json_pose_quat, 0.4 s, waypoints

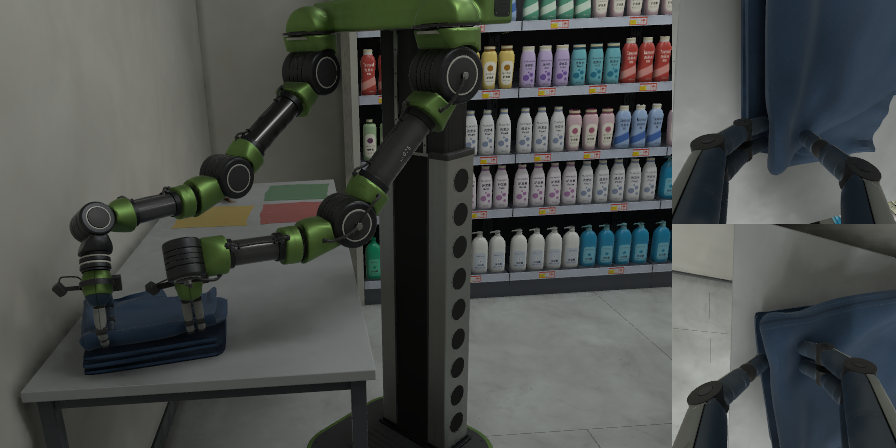R 753 -147 881, -3 -13 -99, -43 -89 13, 31, tips 0 -25 146, 12 23 147, -12 23 147. L 586 -67 881, -18 -28 -94, -41 -85 33, 31, tips 0 25 146, 12 -23 147, -12 -23 147. Base. Camera 1144 1025 1452, -64 -71 -30, -73 68 -4
{"right": {"position": [0.753, -0.147, 0.881], "rotation": [0.069, 0.973, -0.222, 0.000], "gripper": 0.031, "thumb": [0.000, -0.025, 0.146], "index": [0.012, 0.023, 0.147], "middle": [-0.012, 0.023, 0.147]}, "left": {"position": [0.586, -0.067, 0.881], "rotation": [0.158, 0.960, -0.223, -0.057], "gripper": 0.031, "thumb": [0.000, 0.025, 0.146], "index": [0.012, -0.023, 0.147], "middle": [-0.012, -0.023, 0.147]}, "base": [0.000, 0.000, 0.000]}

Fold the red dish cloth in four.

{"right": {"position": [0.756, -0.142, 0.882], "rotation": [0.069, 0.973, -0.222, 0.006], "gripper": 0.040, "thumb": [0.000, -0.029, 0.146], "index": [0.012, 0.029, 0.147], "middle": [-0.012, 0.028, 0.147]}, "left": {"position": [0.589, -0.061, 0.881], "rotation": [0.123, 0.966, -0.224, -0.046], "gripper": 0.041, "thumb": [0.000, 0.030, 0.146], "index": [0.012, -0.028, 0.147], "middle": [-0.012, -0.029, 0.147]}, "base": [0.000, 0.000, 0.001]}
